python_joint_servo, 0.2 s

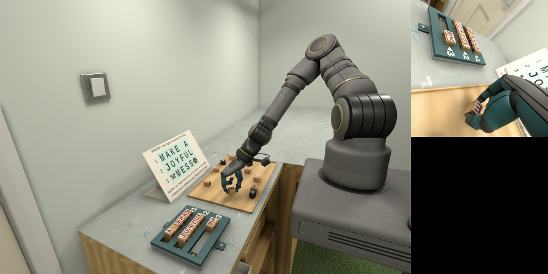R joints 71 51 53 136 36 -7 -109, 393 1 37, 0 0 -100, 80 60 0, 10, tips 13 23 104, 13 55 105, 6 37 59. Torso joints 573. Base. Camera 126 595 452, 49 -81 -31, -87 -49 -7
arm.servo_j([1.247, 0.895, 0.931, 2.373, 0.622, -0.118, -1.896])
arm.gripper.move(0.010)
arm.move_thumb(0.013, 0.023, 0.104)
arm.move_index(0.013, 0.055, 0.105)
arm.move_middle(0.006, 0.037, 0.059)
torso.move(0.573)
base.move(0.000, 0.000, 0.000)

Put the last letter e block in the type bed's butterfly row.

arm.servo_j([1.176, 0.776, 1.003, 2.399, 0.746, -0.153, -1.790])
arm.gripper.move(0.000)
arm.move_thumb(0.014, 0.034, 0.101)
arm.move_index(0.015, 0.044, 0.102)
arm.move_middle(0.006, 0.037, 0.057)
